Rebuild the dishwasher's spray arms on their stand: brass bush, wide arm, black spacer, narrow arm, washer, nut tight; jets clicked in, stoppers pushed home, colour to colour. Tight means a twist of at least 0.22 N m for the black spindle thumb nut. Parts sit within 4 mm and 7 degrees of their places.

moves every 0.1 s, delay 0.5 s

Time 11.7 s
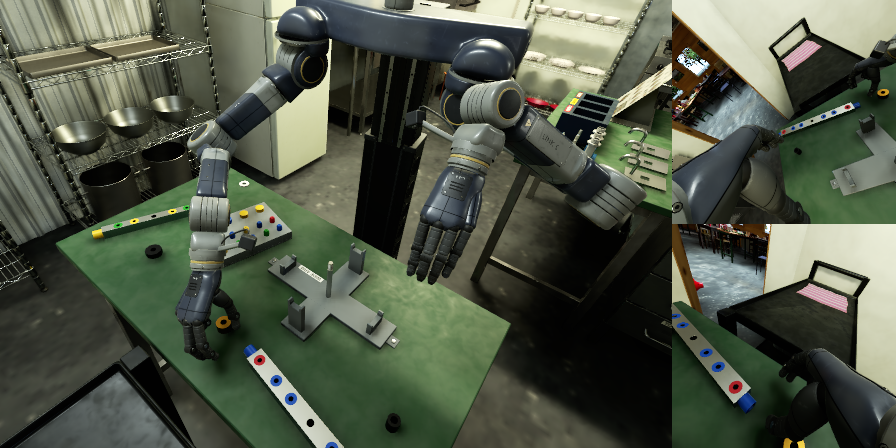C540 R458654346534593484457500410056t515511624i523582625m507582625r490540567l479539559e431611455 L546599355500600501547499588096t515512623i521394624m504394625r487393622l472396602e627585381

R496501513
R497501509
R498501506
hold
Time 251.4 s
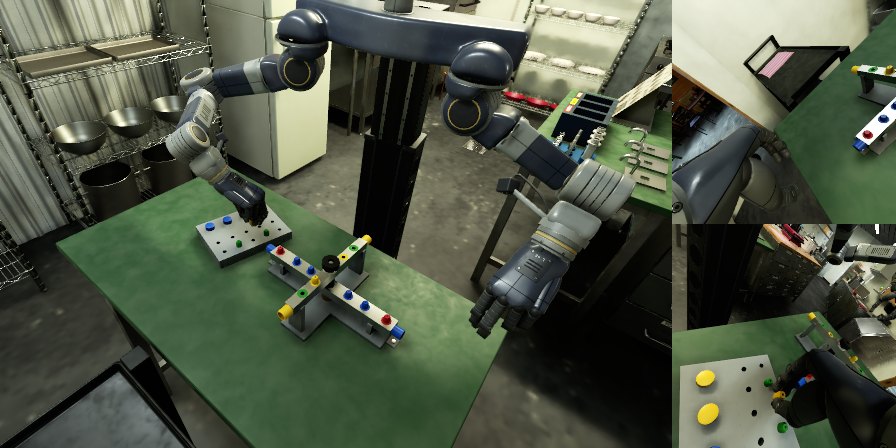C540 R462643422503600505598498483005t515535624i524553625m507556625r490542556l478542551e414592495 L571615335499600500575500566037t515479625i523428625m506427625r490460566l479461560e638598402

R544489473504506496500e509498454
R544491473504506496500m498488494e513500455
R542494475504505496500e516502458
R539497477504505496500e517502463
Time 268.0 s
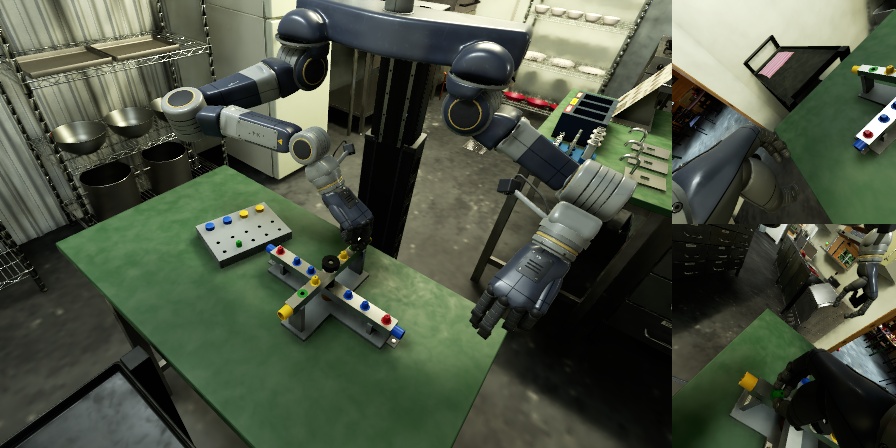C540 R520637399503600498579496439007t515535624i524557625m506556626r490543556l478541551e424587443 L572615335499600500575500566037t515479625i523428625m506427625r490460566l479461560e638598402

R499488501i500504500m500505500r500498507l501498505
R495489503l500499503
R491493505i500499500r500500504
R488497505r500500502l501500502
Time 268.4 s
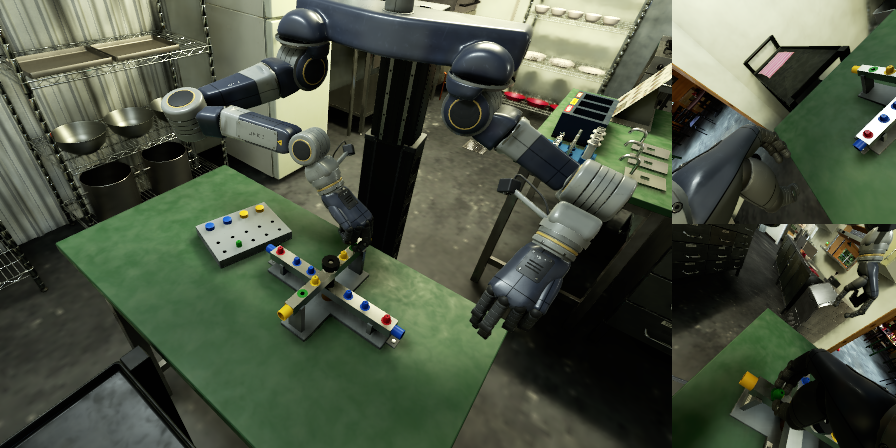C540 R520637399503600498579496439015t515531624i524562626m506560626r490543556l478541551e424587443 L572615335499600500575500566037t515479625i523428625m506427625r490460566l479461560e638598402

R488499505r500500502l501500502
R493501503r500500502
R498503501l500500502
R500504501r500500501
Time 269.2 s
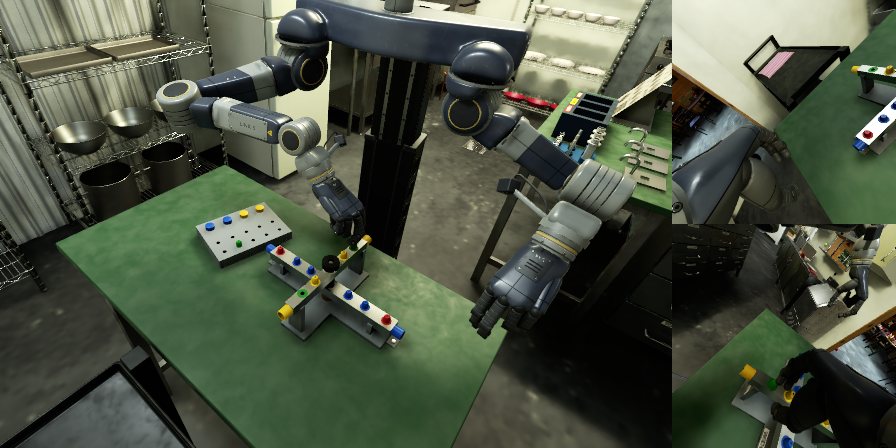C540 R515634401503600498579496439024t515527624i524566626m506567626r490541566l479539559e421585448 L571615335499600500575500566037t515479625i523428625m506427625r490460566l479461560e638598402

R497511503i500501500
R496512503
R496514503i501503501e500503501
R496515503i501503502e500502500
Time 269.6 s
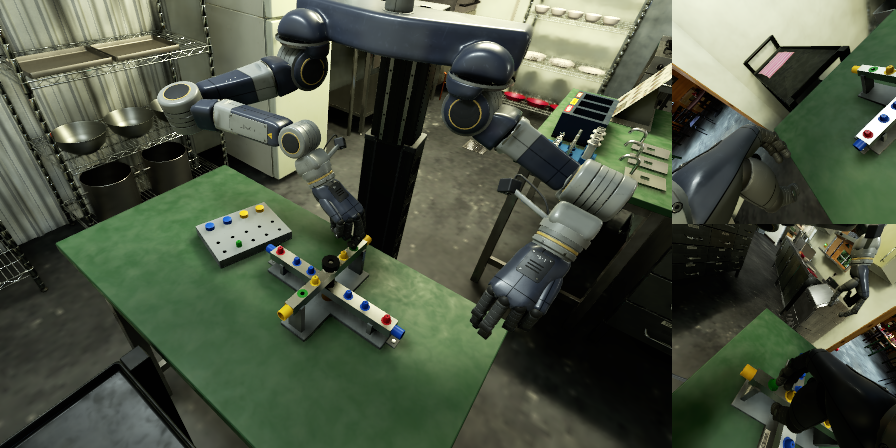C540 R515634401504600497579495439024t515527624i523566625m506567626r490540566l479539559e420586449 L572615335499600500575501566037t515479625i523428625m506427625r490460566l479461560e638598402

R495517504e499503501
R495517504i501503503e501503499
hold
hold
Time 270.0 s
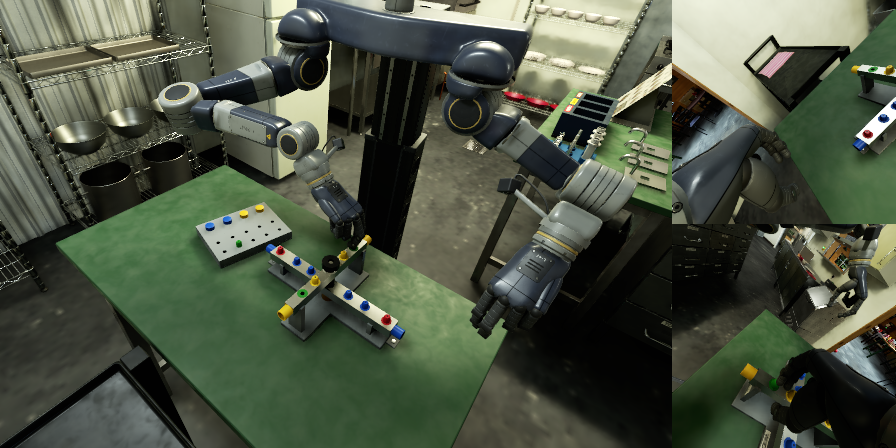C540 R516635401506600496579493440024t515527624i523565624m506567626r490540566l479539560e420587450 L572615335499600500575501566037t515479625i523428625m506427625r490460566l479461560e638598402

Ri501504503
R495517504t500495500i501509503m500504500
R495514504i501511503
R495510504i502512502
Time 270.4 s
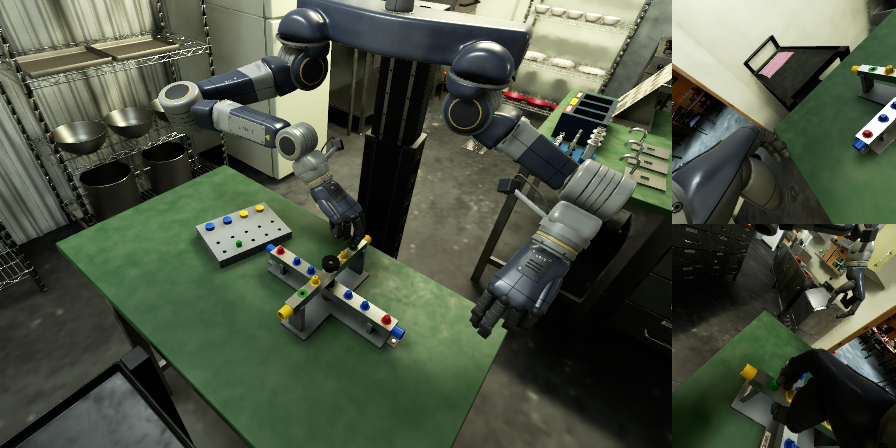C540 R515635401507600495579491439024t515527624i523565624m506567626r490540566l479539560e420587451 L572615335499600500575501566037t515479625i523428625m506427625r490460566l479461560e638598402

R496500503i502511502
R495490503502501503500
R484485505501504502500
R468486508500508502500i499496499e485486529
R457492511500510501500i499494498e482488544
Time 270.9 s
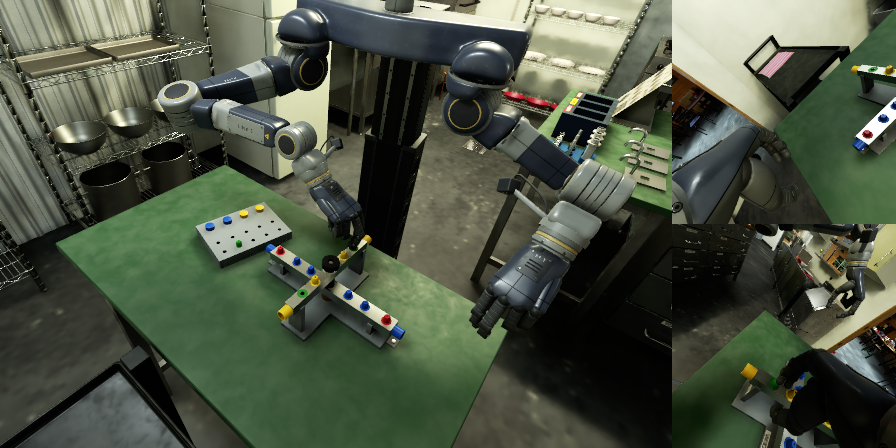C540 R515635401507600496579492439031t514523624i523568625m506571626r490540566l479539560e419586451 L571615335499600500575500566037t515479625i523428625m506427625r490460566l479461560e638598402

R453498512501511501500
R452503512501511501500
R453506511501511501500i500499500
R453508510501511501500e498498552
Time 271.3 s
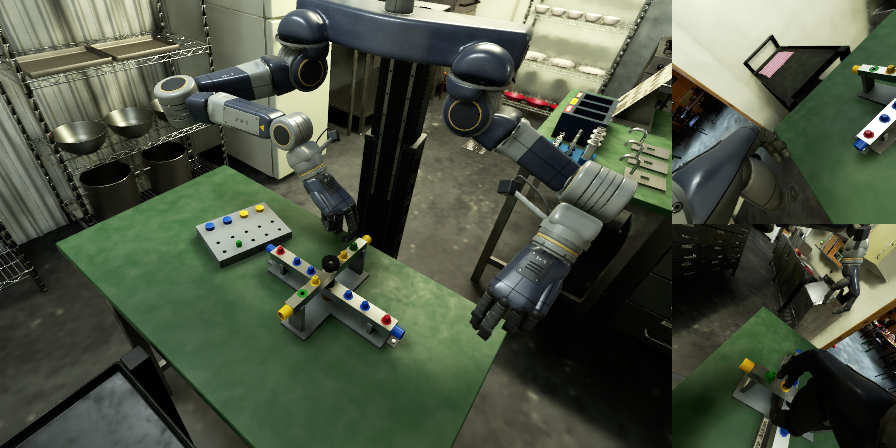C540 R509631402504600498577496436037t514523624i525578627m506571626r490540566l479539560e418584453 L572615334499600500575500566037t515479625i523428625m506427625r490460566l479461560e638598402

R453510510501511501500e502496548
R454513510500511501500e506500545
R455515511501510501500e508502540
R459516510501509501500e508501533
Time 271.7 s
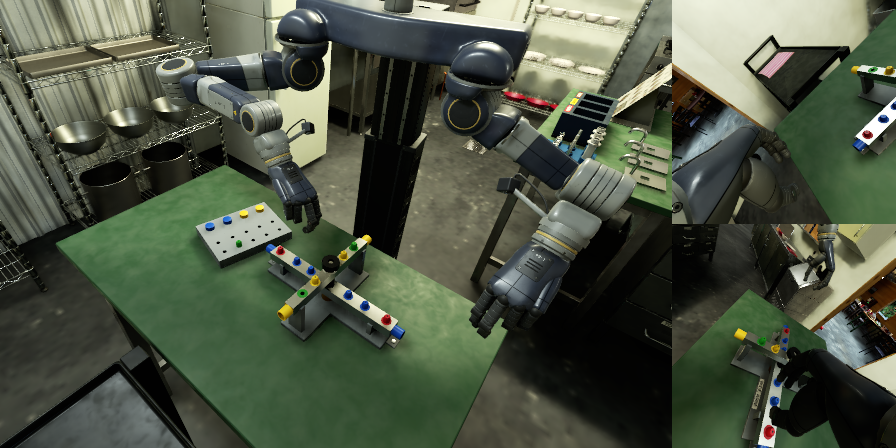C540 R485631408502600498563497422034t514522624i524572625m506571626r490540566l479539560e410581482 L571615335499600500575500566037t515479625i523428625m506427625r490460566l479461560e638598402

R463517508501509501500
R470516507500507501500
R479513505500505500500
R488512504500503500500
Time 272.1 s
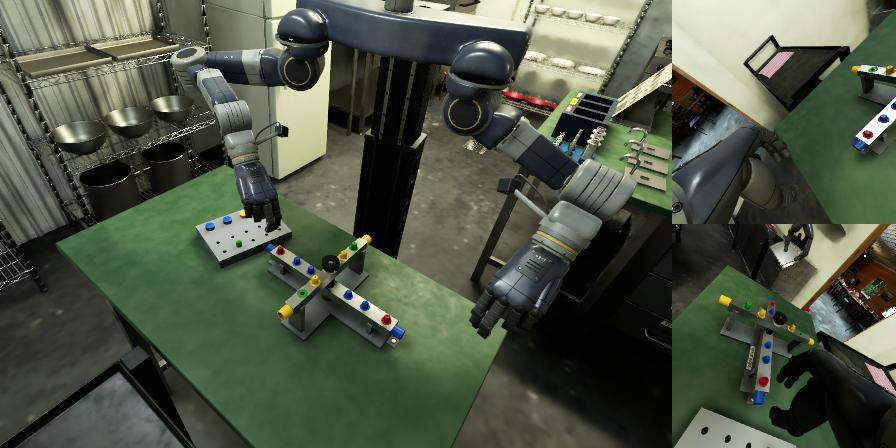C540 R465636412501600499549499413034t514522624i524571625m506571626r490540566l479539560e413581503 L571615335499600500575500566037t515479625i523428625m506427625r490460566l479461560e638598402

R495510502
R500507501
R500504500
R500502501
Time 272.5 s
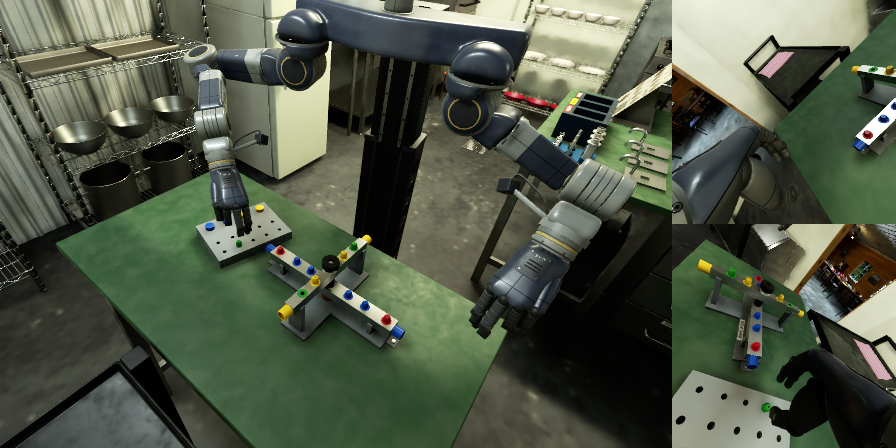C540 R452643415500600500540500408034t514522624i524571625m506571626r490540566l479539560e416582511 L571615335499600500575500566037t515479625i523428625m506427625r490460566l479461560e638598402

hold
hold
hold
hold
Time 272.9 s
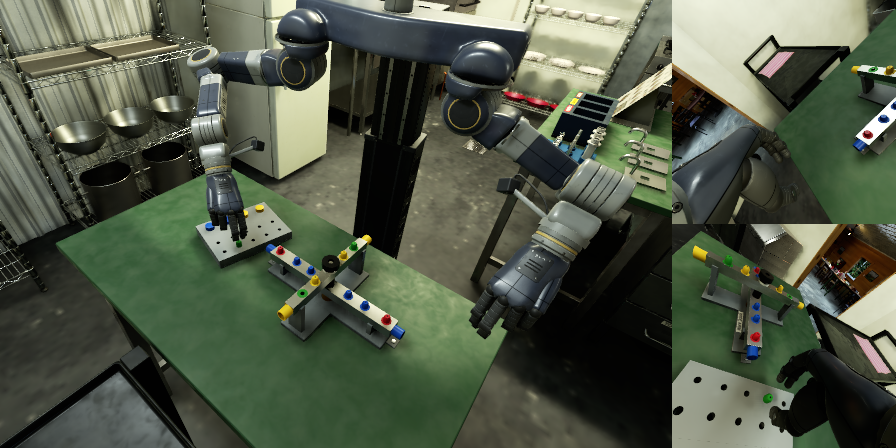C540 R450647415500600500538500408034t514522624i524571625m506571626r490540566l479539560e417585513 L571615335499600500575500566037t515479625i523428625m506427625r490460566l479461560e638598402

hold
R501500500
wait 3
R501508501t501504500i500495500m500494499
R501516501500501500500
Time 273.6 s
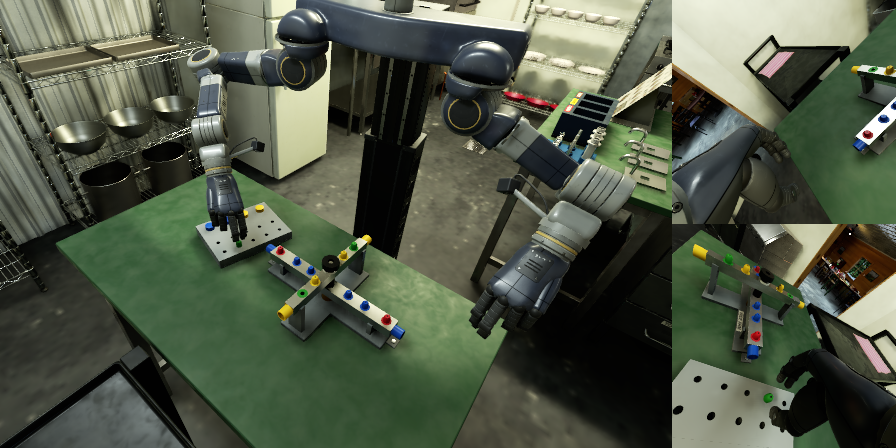C540 R450647415500600500538500408034t514522624i524571625m506571626r490540566l479539560e417585513 L571615335499600500575500566037t515479625i523428625m506427625r490460566l479461560e638598402

R500517501t500504500i500495500m500495500
R500515501t500504500i500495500m500496500
R500511501i500495500m500496500e500503496
R500507501t500504500i500495500m500495500
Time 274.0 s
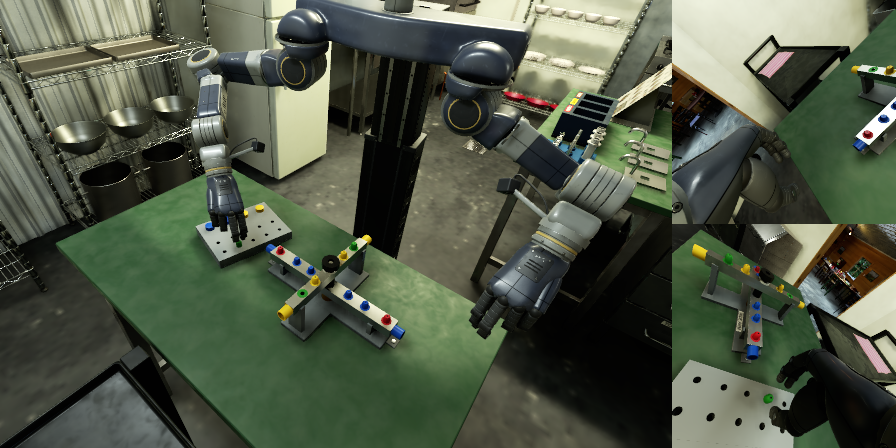C540 R450648415500600500538500408032t515523624i524570625m506570626r490540566l479539560e417586513 L571615335499600500575500566037t515479625i523428625m506427625r490460566l479461560e638598402

R500503501t500504500i500495500m500495500
Rt500504500i500495500m500495500
Rt500504500i500494500m500495500
Rt500504500i500494500m500495500
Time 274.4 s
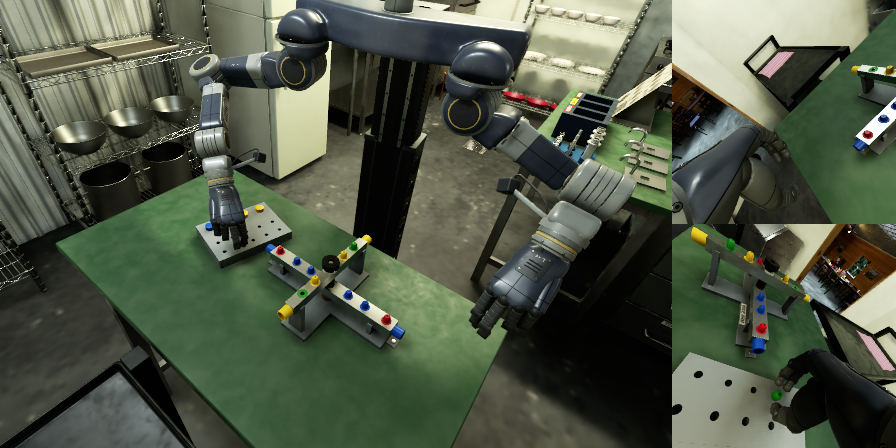C540 R450655415500600500538500407021t515528624i524564625m506564625r490540566l479539560e418589512 L571615335499600500575500566037t515479625i523428625m506427625r490460566l479461560e638598402

Rt500504500i499499500m500501500
Rt501507498i498496498m500496498r500500499l500500499
Rt501515494i498492496m500492495r500500497l500500497
Rt502518493i498489496m500490495l501500497
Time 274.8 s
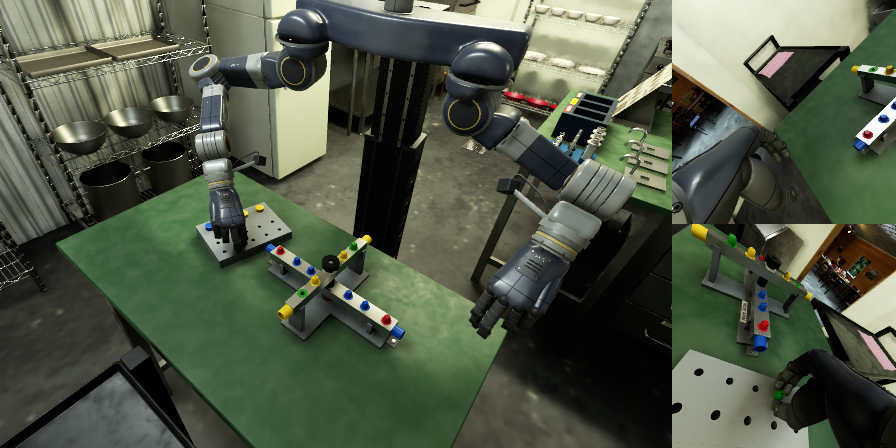C540 R450656415500600500538500407011t515532624i524558626m506558625r490540566l479539560e418589512 L571615335499600500575500566037t515479625i523428625m506427625r490460566l479461560e638598402

Rt501514495i498491497m499492496r500500497
Rr500500497l501501498
Rr500500497l501500498
R500497501t501514495r500500497l500500498
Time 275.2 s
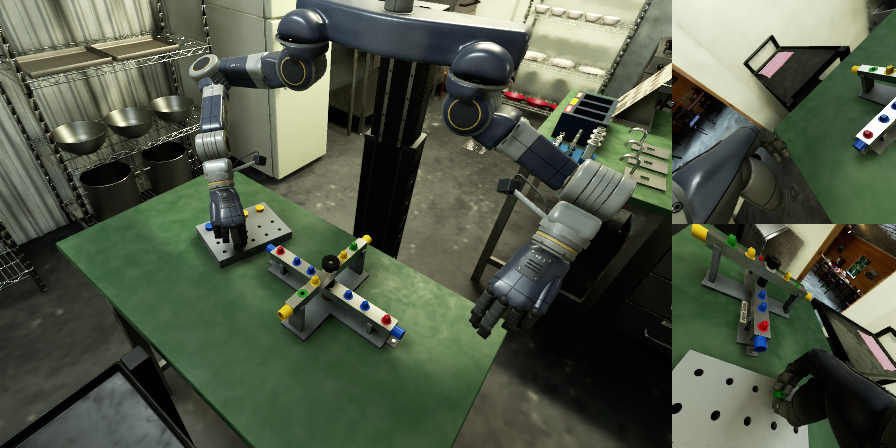C540 R450656415500600500538500407007t515535624i524556626m506557625r490540566l478539559e418589512 L571615335499600500575500566037t515479625i523428625m506427625r490460566l479461560e638598402

R500494501r500500497l500500498
R501488500
R503482498500499501500r500501497l500501498
R510478491500497502500t501515495i498491496
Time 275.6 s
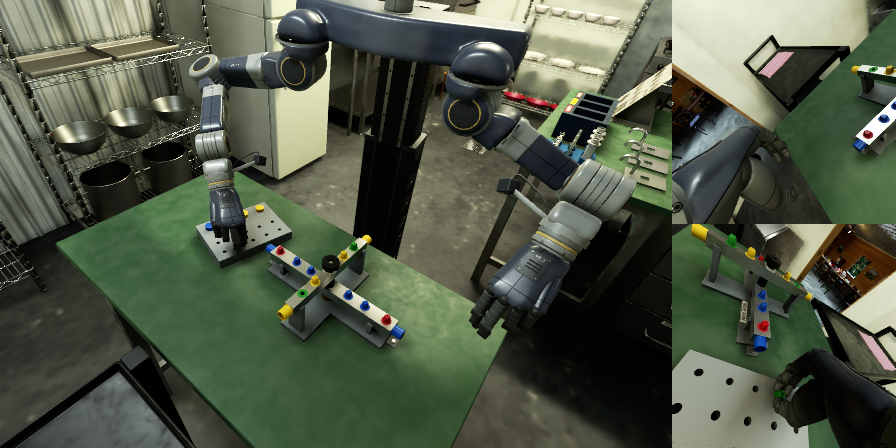C540 R450656415500600500538500407005t515535624i524555626m505556625r490540561l479540555e418589512 L571615335499600500575500566037t515479625i523428625m506427625r490460566l479461560e638598402

R518477482499494503500m500492496
R525477475497492503500r499501499l500501499
R529478471497491504500t502516494e488494456
R531480468496490504500m500491496r499501499e491492448
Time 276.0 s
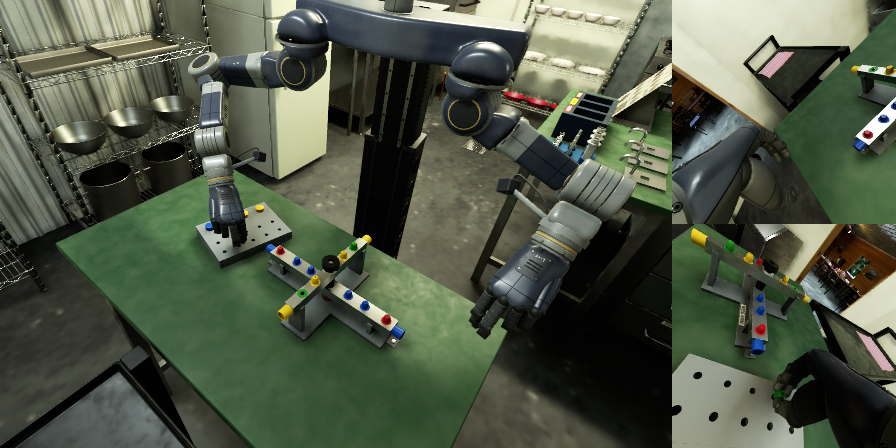C540 R451651415499600500538500408005t515536624i524555626m505556625r490541558l479540553e417587511 L571615335499600500575500566037t515479625i523428625m506427625r490460566l479461560e638598402

R532481467496489504500t502517494r500502499
R533483467496489504500i498490497
R534485466495489504500i497490496
R534488465495489504500t501518493e508494448
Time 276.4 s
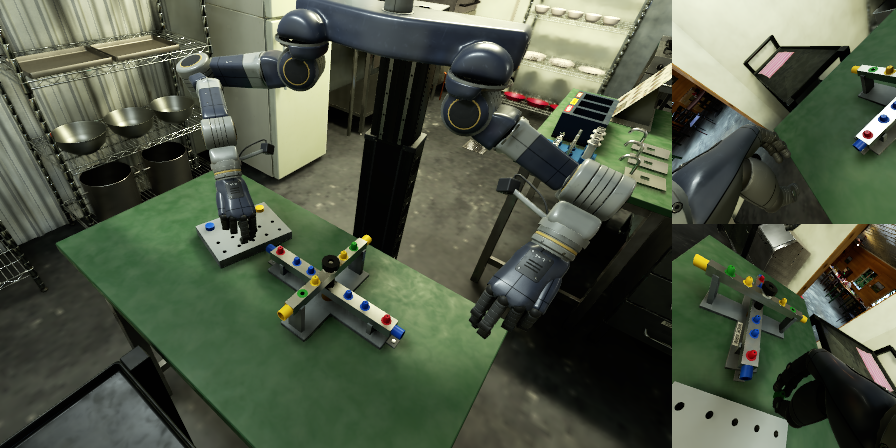C540 R459642406496600497547500412005t515535624i524555625m505556625r490542557l478541551e413585501 L571615335499600500575500566037t515479625i523428625m506427625r490460566l479461560e638598402

R533491466495489504500t501519492i497489495m500490495e512493450
R531494468494489503500e515498457
R529496470495490503500e516500462
R525499475496491502500e516500468
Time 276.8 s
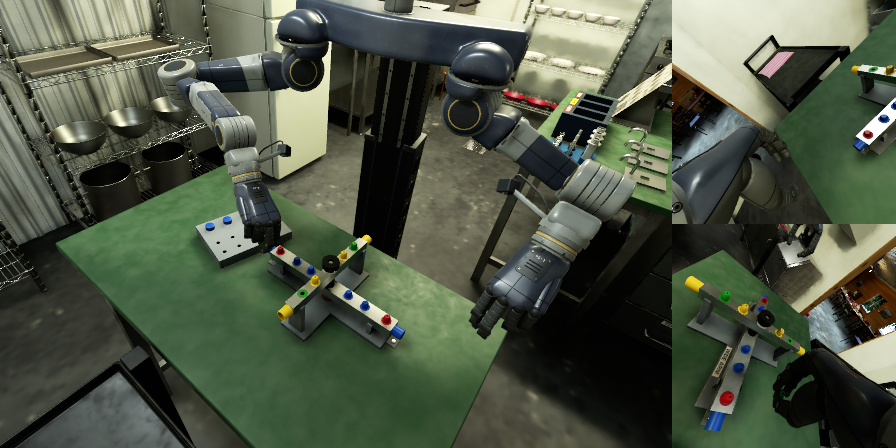C540 R475634388489599489563498422005t515536624i524555626m506556625r490543556l478542551e412582471 L571615335499600500575500566037t515479625i523428625m506427625r490460566l479461560e638598402

R520501481496493501500
R511504489497496501500
R505507496
R501506500
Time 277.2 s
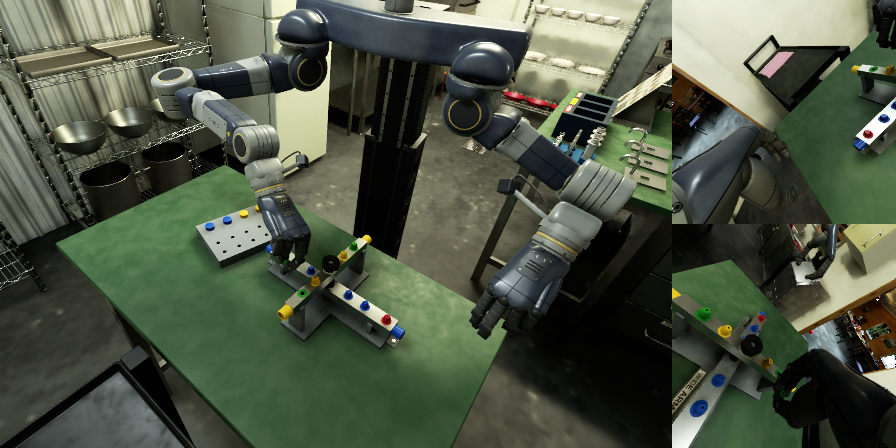C540 R487631374487597481574497432005t515536623i524555625m506556625r490543556l478542551e416580455 L572615335499600500575500566037t515479625i523428625m506427625r490460566l479461560e638598402

R500504501
hold
hold
hold
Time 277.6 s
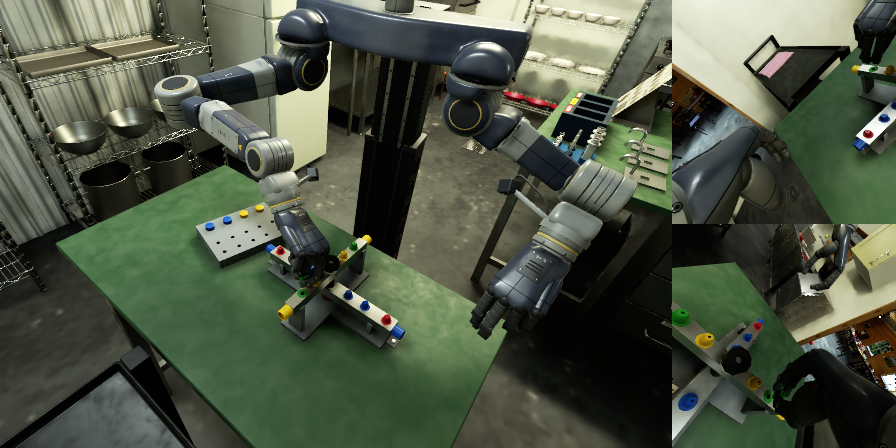C540 R495632366486596476579497439005t515535623i524555625m507556625r490543556l478542551e422580444 L572615335499600500575500566037t515479625i523428625m506427625r490460566l479461560e638598402

R499502501499499500500
R499504501
R499505501500500500500
R499504501
R501502502501500499500
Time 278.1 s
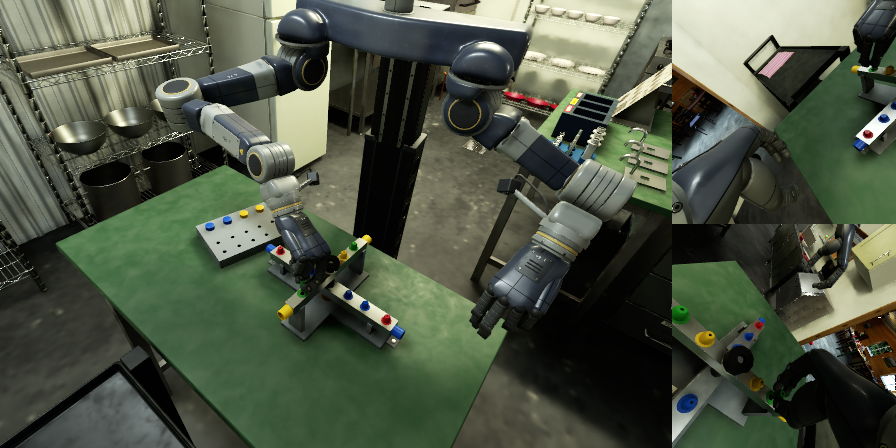C540 R495634365486596476579496439005t515535623i524555625m507556625r490543556l478542551e422582444 L572615335499600500575500566037t515479625i523428625m506427625r490460566l479461560e638598402

R501501503502500498500
R499500501506500495500
R497500499511500492500t502519493i498490496m499489494
R496501497514500490500e505504494
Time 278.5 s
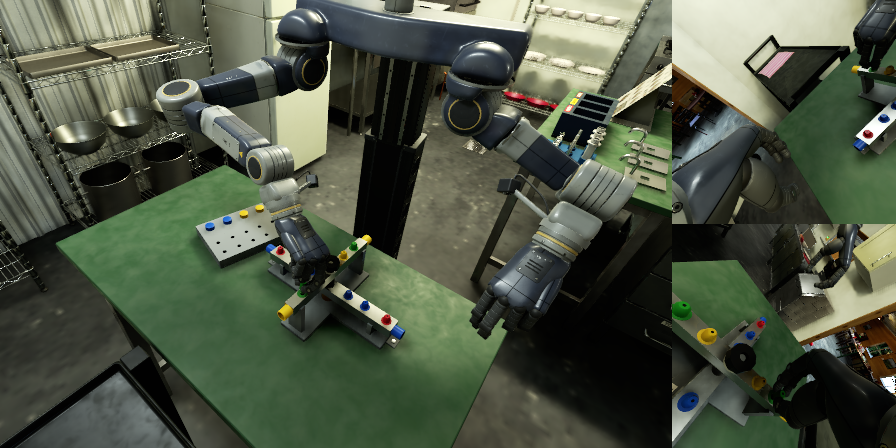C540 R495636365486596476580496440005t515535623i524555625m507556625r490543556l478542551e422583444 L571615335499600500575500566037t515479625i523428625m506427625r490460566l479461560e638598402

R496502497513500490500e506506494
R497501498507500494500
R499500500502500498500
hold
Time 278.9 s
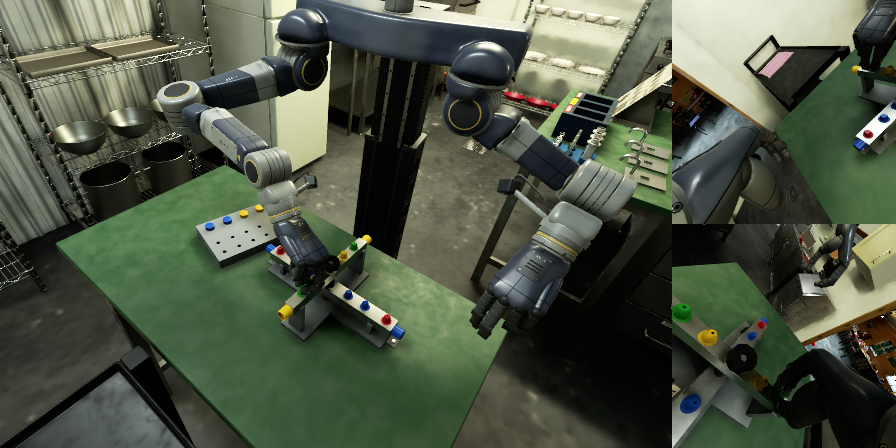C540 R495637365492598482580496439005t515536623i524555625m507556625r490543556l478542551e423584444 L572615335499600500575500566037t515479625i523428625m506427625r490460566l479461560e638598402

hold
hold
R499499502
Rt501510497i498495498m499494497
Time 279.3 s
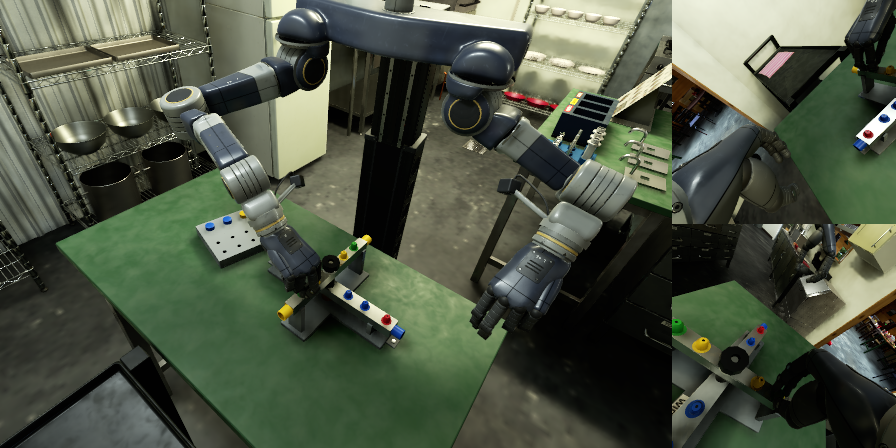C540 R494637364503600497579496439005t515536623i525554625m506556625r490543556l478542551e424586442 L572615335499600500575500566037t515479625i523428625m506427625r490460566l479461560e638598402

R499501502t500499500i500499500m500499500
Rt500499500i500501500m500502500
R500501501t500498500i500502500m501503500
Rt500497500i500504500m500504500
Rt500492500i501510500m500509500r500499502l500499501
R499496502i500510500r500496504l501497503
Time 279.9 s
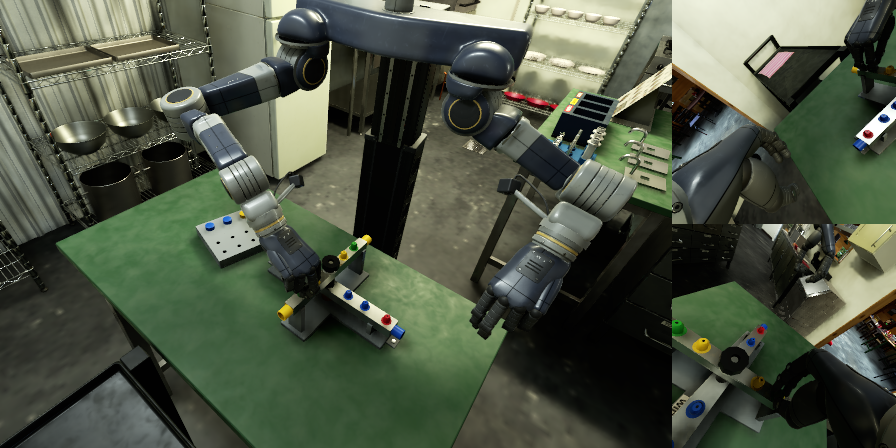C540 R494637364503600497579496439005t515535623i524555625m506556625r490543556l478542551e424586442 L572615335499600500575500566037t515479625i523428625m506427625r490460566l479461560e638598402

R499490502t500497501i499506500m500505500r500499505l501498505
R497487502m500501500r500499503
R493490503r500501504l500500502
R489495505r500501503l500500502
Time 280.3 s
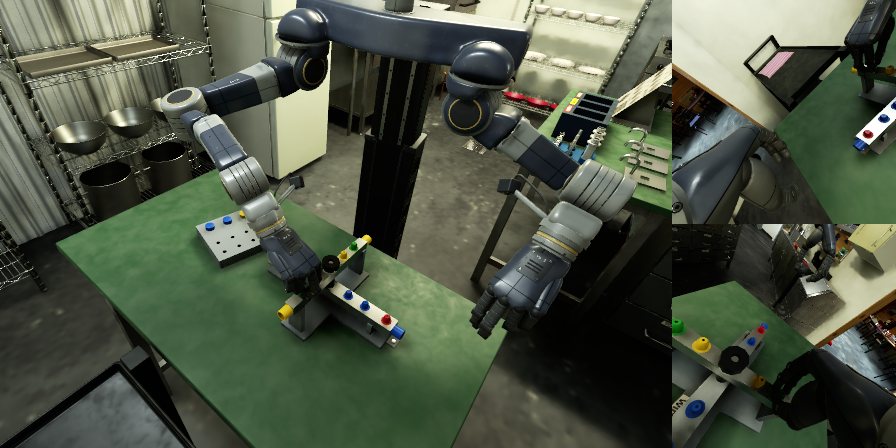C540 R494638364503600497579496439013t515532624i525558625m506560625r490543556l478542551e425586442 L572615335499600500575500566037t515479625i523428625m506427625r490460566l479461560e638598402

R487498505r500500503
R490500504l500500502
R495502502
R499503501r500499501l500500502e500499499
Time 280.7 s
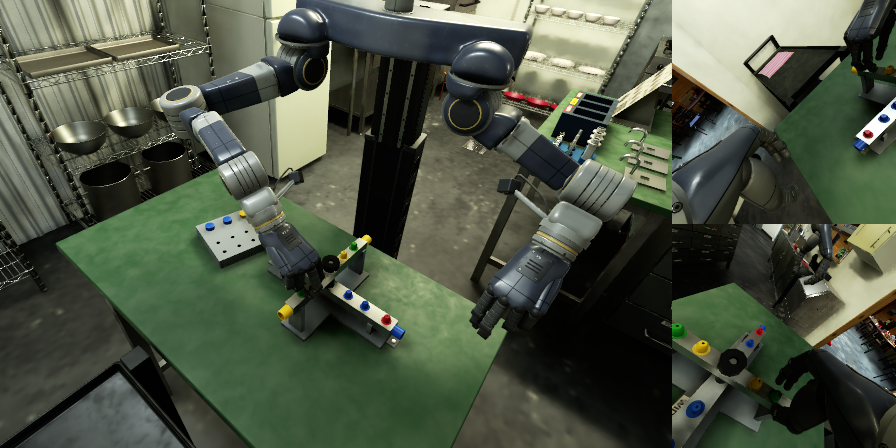C540 R493635364503600497579496439025t515527624i524566625m506567625r490541561l479539556e424585442 L572615335499600500575500566037t515479625i523428625m506427625r490460566l479461560e638598402

R500504501r500499501
R499505502r500499501
R498507502r500500501
R498509503i500502501
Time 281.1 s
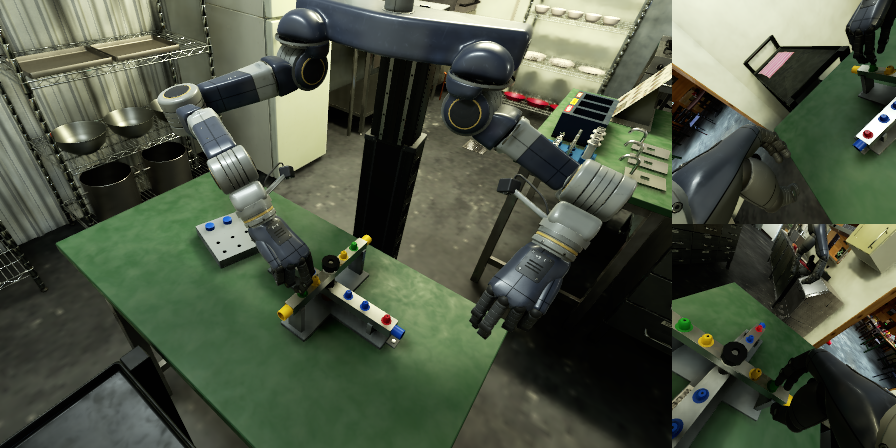C540 R489634366503600497579496439024t515527625i524566625m506567625r490541564l478539558e422585446 L571615335499600500575500566037t515479625i523428625m506427625r490460566l479461560e638598402

R497511503
R497513503i500503501
R496515503
R495517504i500503501
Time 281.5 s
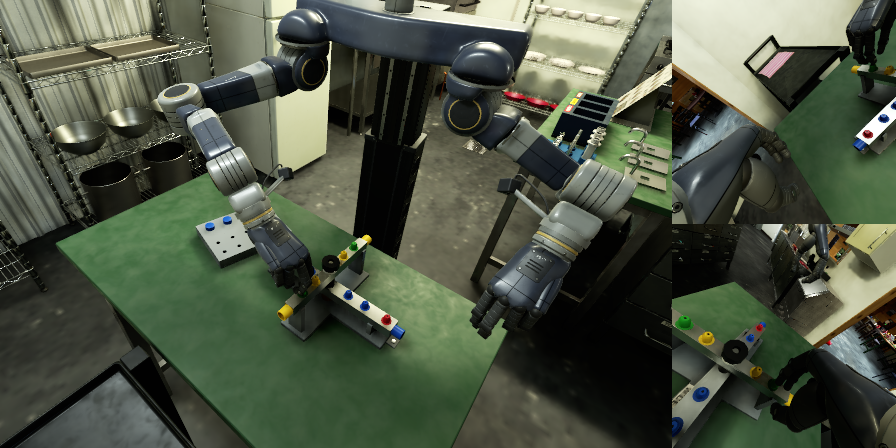C540 R489634366504600497579495439024t515527625i524565625m506567625r490540566l478539560e422585446 L572615335499600500575501566037t515479625i523428625m506427625r490460566l479461560e638598402

R495519504
R495520504
hold
Ri500502502
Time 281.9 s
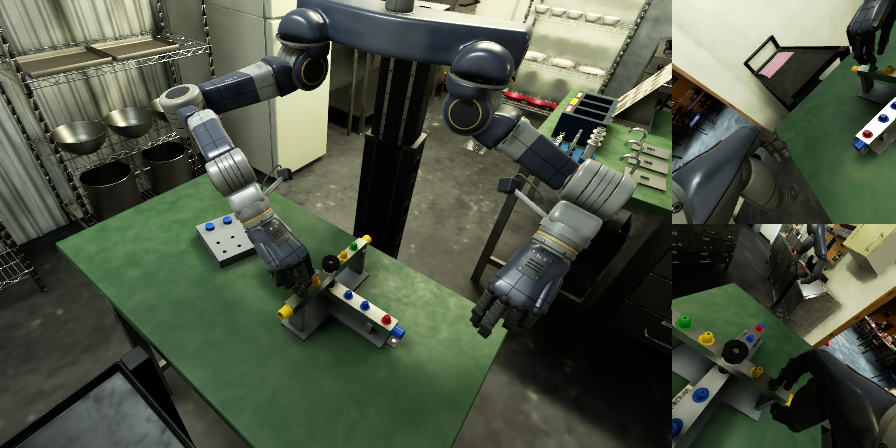C540 R489635366505600496579493439024t515527625i524566625m506567625r490540566l478539560e422587447 L572615335499600500575501566037t515479625i523428625m506427625r490460566l479461560e638598402

hold
Ri500502503
R496515503
R496507503
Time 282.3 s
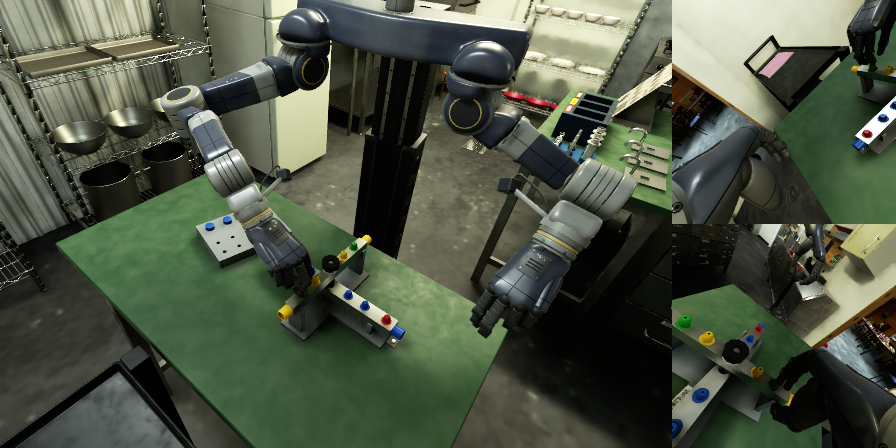C540 R489635366507600495579492439024t515527625i524567624m506567625r490540566l478539560e422588448 L572615335499600500575501566037t515479625i523428625m506427625r490460566l479461560e638598402

R496497503e499488496
R498484502e498483496
R500474502i500499499e499483495
R501476503i500498499e499486497
R501485503i500498499
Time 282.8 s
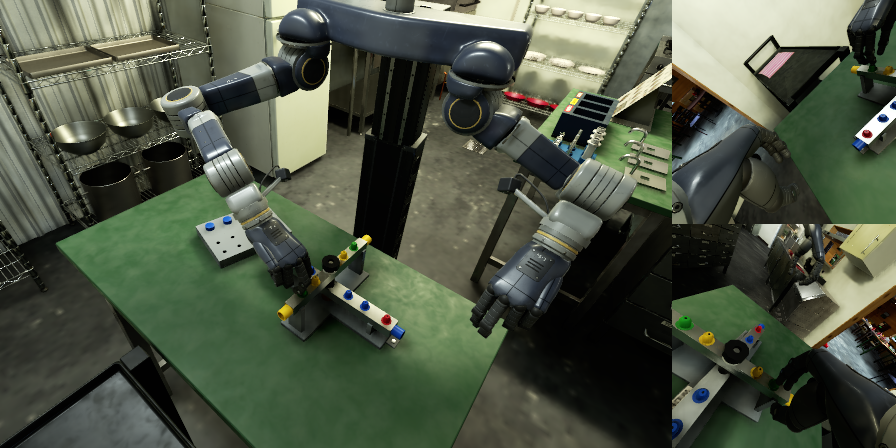C540 R488635366506600495579492439025t515527625i523567626m506567625r490540566l478539560e421587447 L572615335499600500575501566037t515479625i523428625m506427625r490460566l479461560e638598402

Ri500499499
hold
R499500500
hold
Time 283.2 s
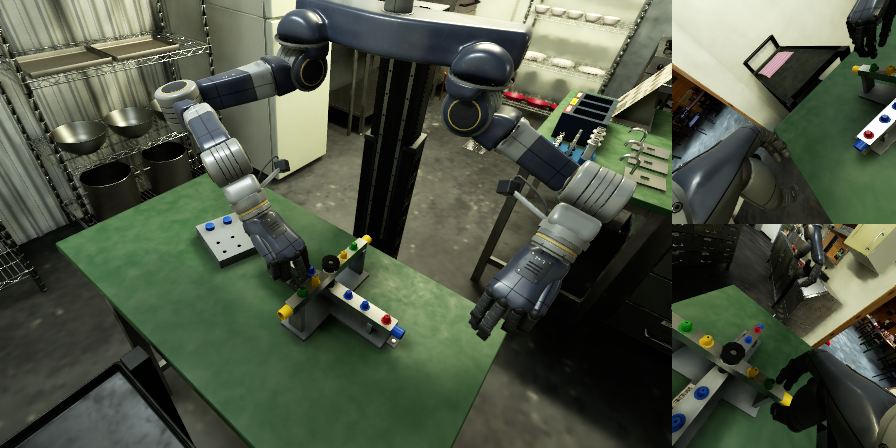C540 R487627366503600497579496439025t515527625i524568627m506567625r490540566l478539560e421581446 L571615334499600500575500566037t515479625i523428625m506427625r490460566l479461560e638598402

Rt500499500i500502501m500499500
Rt500491501i499512502m499493496
Rt500477502i497525502m499481478
Rt500467499i496532498m499480462
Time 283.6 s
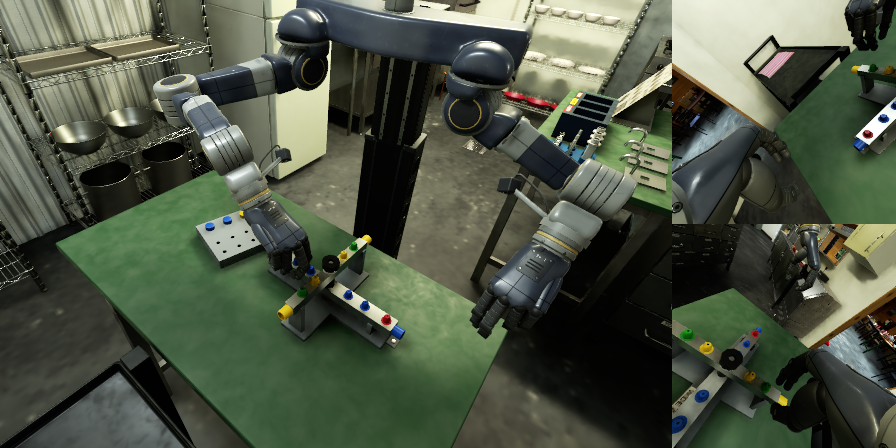C540 R488625367503600497579496439024t515527625i524566625m506567625r490540566l478539560e421580446 L572615335499600500575500566037t515479625i523428625m506427625r490460566l479461560e638598402

Rt500470497i495526496m499487459
Rm500496475
Ri495505498m501499489
Rm501500496
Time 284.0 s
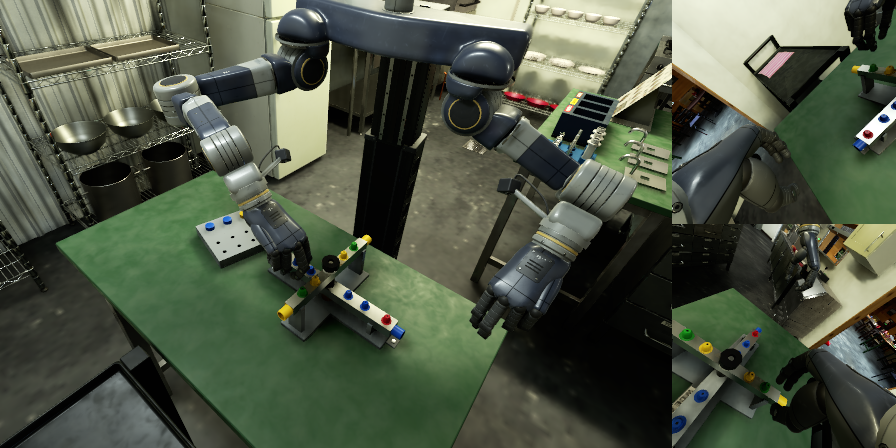C540 R488625367503600497579496439028t515525625i523571627m506564624r490540566l478539560e421580446 L572615335499600500575500566037t515479625i523428625m506427625r490460566l479461560e638598402

hold
R498500503t500512502i499492502
R496500505501500499500t500516502i500484502m500500499
R491499510503501498500t500514501i500484501
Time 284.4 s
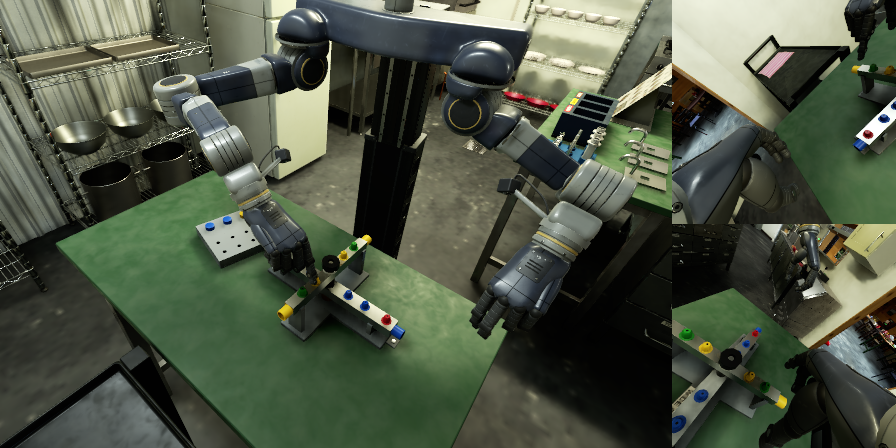C540 R488625367503600497579496439070t515490624i518605624m505544579r490540566l478539560e421580446 L571615335499600500575500566037t515479625i523428625m506427625r490460566l479461560e638598402

R484499516505502497500t500509500i500489500
R478500522506502495500t500509500i500490500
R472500527508503494500t500510500i500488500e489506526
R468501531509504493500t500510500i500489500e489505530
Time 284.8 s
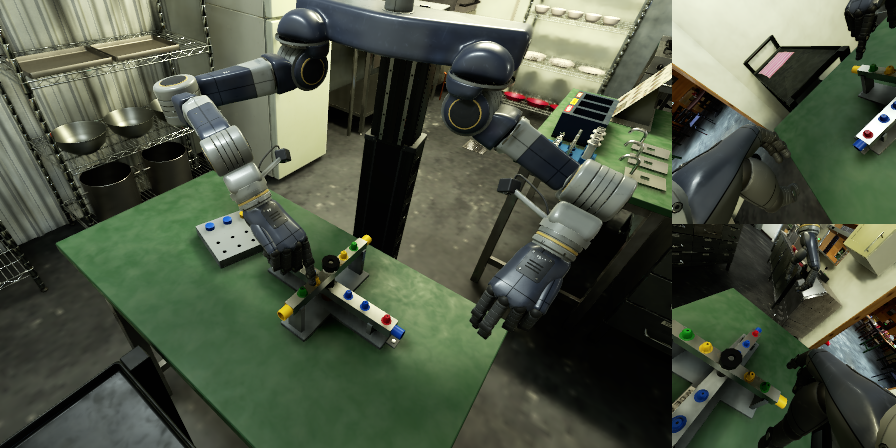C540 R487625367503600498579496439063t515494624i515601625m506544575r490540566l478539560e420580447 L572615335499600500575500566037t515479625i523428625m506427625r490460566l479461560e638598402

R466503534510504492500t500508500i500495500e490507534
R465504535511504491500t500508500i500495500e493510534
R464506535511504492500t501509498i501486497m500500499r500500499l501500499e495510533
R463508535510503492500t500501500i500497500m500500501r499500500l501500500e497509532
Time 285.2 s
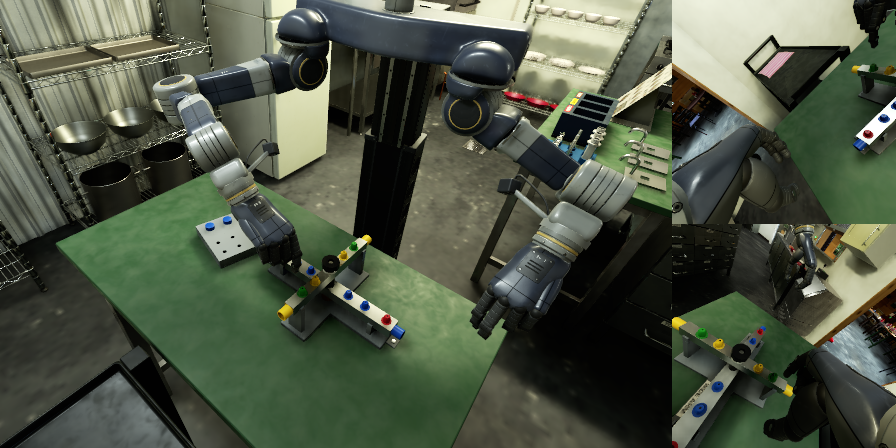C540 R481625373508600504577496437042t515507625i515585626m506544574r490540566l478539560e417583453 L572615335499600500575500566037t515479625i523428625m506427625r490460566l479461560e638598402

R464510536510503491500t501510498i501491498m500500499l500500499e499509530
R465513535510504491500t500499500i500504501m500500501r500500501l500500501e501510527
R465515534510504491500e502509523
R465516534510504491500i499505501e503508520
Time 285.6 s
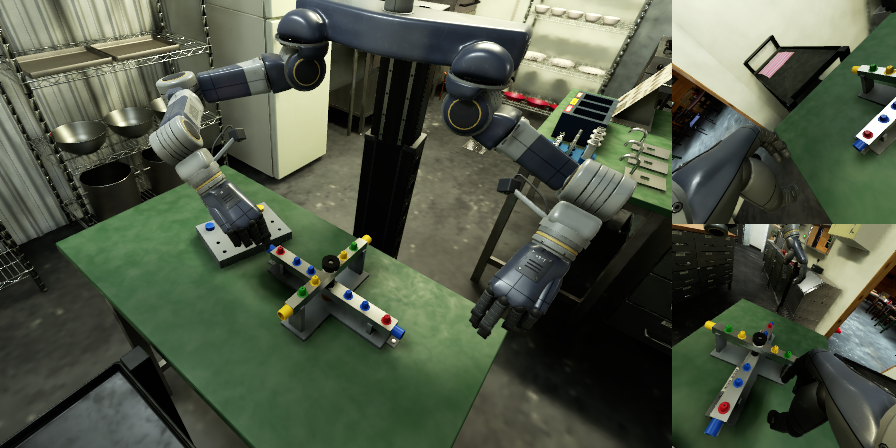C540 R465626390523595519572497431024t515520625i515573626m506544574r490540566l478539560e413587472 L571615335499600500575500566037t515479625i523428625m506427625r490460566l479461560e638598402

R465517534509503492500e504508517
R468518533508503492500e503506512
R470519530508503492500i500501500
R475518526507503493500
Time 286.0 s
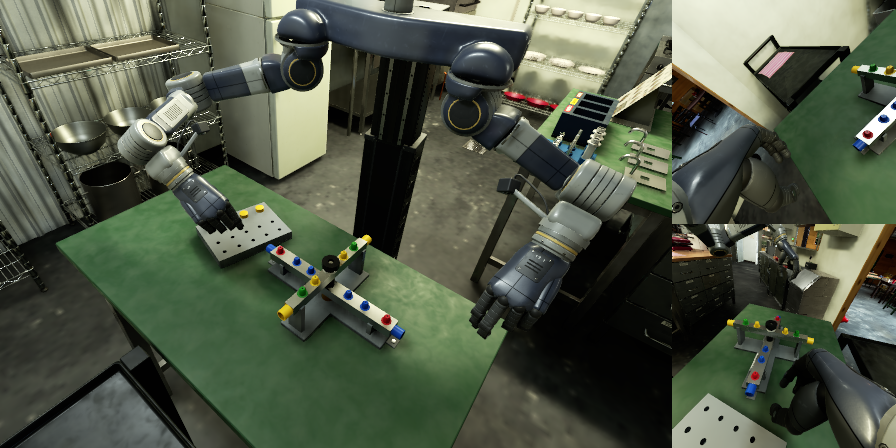C540 R450631406537587531568498426016t515525624i516568625m506543574r490540566l479539560e413591486 L571615335499600500575500566037t515479625i523428625m506427625r490460566l479461560e638598402

R480515520505502495500
R487513514504501497500
R494512507
R498510503
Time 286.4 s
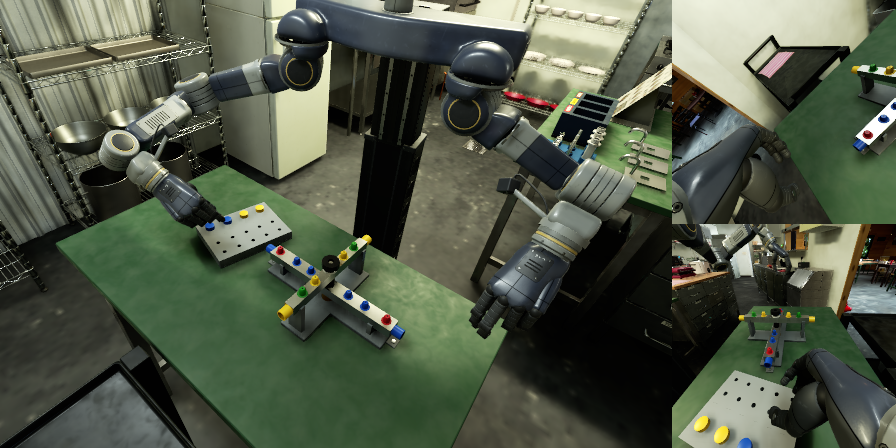C540 R435639421550577539563499422020t515522624i515571625m506544575r490540566l479539560e415595492 L571615335499600500575500566037t515479625i523428625m506427625r490460566l479461560e638598402

R500506501
R501503501500500500500
hold
R500500501
